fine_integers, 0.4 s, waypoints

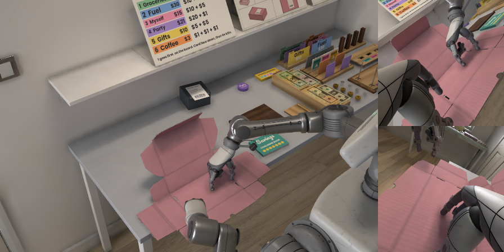R 619 -64 18, -16 1 -99, 13 99 -1, 51, tips 11 5 134, 18 97 135, 7 47 79, -11 44 70. L 508 140 65, 27 -14 -95, -85 44 -31, 30, tips 13 -19 134, 16 -83 135, 7 -47 80, -11 -43 72. Base. Camera -199 664 1198, 63 -45 -63, -60 -80 -3
61885,-6392,1778,-1881,-29721,-32,5074,1115,503,13372,1819,9668,13525,705,4726,7906,-1099,4380,7027,50789,13988,6490,-15380,25180,-3924,2972,1340,-1889,13378,1630,-8293,13548,676,-4669,8024,-1080,-4347,7155,0,0,0

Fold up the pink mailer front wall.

61854,-6704,185,-1968,-29617,-85,4853,1127,649,13418,1642,9468,13555,708,4728,7829,-1098,4380,6994,49082,11352,5656,-14562,25021,-5176,2966,1356,-1887,13381,1627,-8354,13552,668,-4609,8013,-1078,-4346,7162,2,1,2
